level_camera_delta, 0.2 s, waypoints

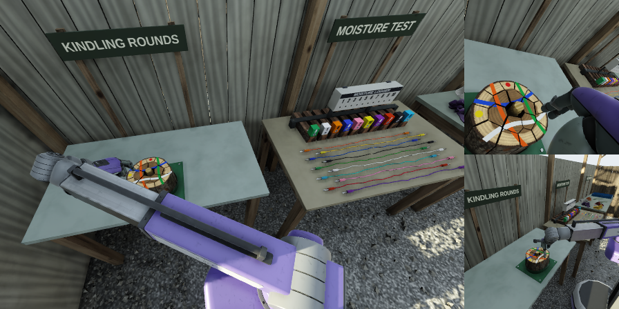R -443 613 400, -2 100 1, 61 0 79, 93, tips 15 -10 122, 24 103 119, 6 105 123, -9 32 78, -18 32 70. Base. Head -12 50. Camera 874, 0 77 64, 100 0 0

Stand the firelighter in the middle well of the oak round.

R480472451499500499500t500500500i500500500m500500500r500500500l500500500 B500500500
